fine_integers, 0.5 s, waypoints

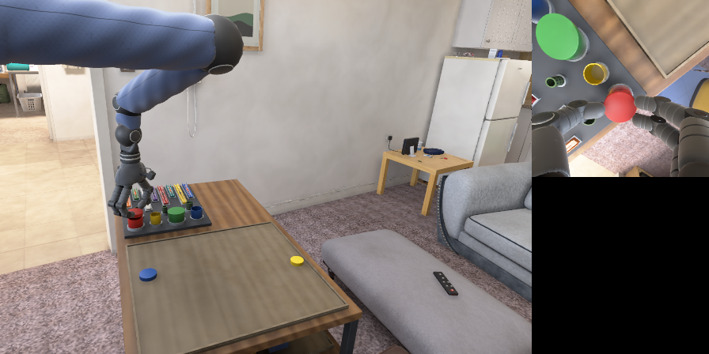R 664 -50 74, -2 0 -100, -99 -15 2, 41, tips 0 -34 159, 15 30 161, -15 29 161. Base. Camera -41 -923 616, 82 45 -35, 49 -87 5
66447,-4980,7416,23703,-20429,-212,4119,0,-3419,15910,1517,2964,16097,-1517,2936,16091,0,0,0

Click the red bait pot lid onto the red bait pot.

66405,-5031,7170,23754,-20337,-262,2637,0,-2335,15489,1517,2165,15778,-1517,2031,15783,-1,4,6
